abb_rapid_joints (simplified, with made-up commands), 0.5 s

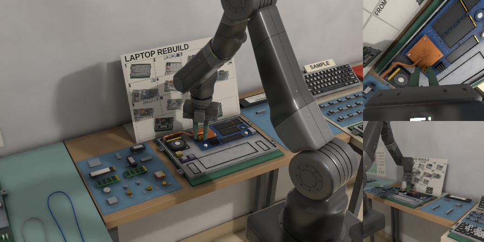R joints -15 43 93 0 43 53, 535 60 41, 1 1 -100, -62 -79 -1, 20. Torso joints 433. Base. Camera -507 653 835, 76 -38 -52, -45 -89 -1
MoveAbsJ [-14.9,43.2,92.8,0.3,43.5,52.9], v10, fine, tool0;
g_MoveTo 19.7;
Set_torso [432.8];
Set_base [0.0,0.0,0.0];

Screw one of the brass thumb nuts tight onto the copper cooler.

MoveAbsJ [-15.0,43.2,92.8,0.4,43.8,-14.8], v10, fine, tool0;
Set_base [-0.1,0.0,0.0];
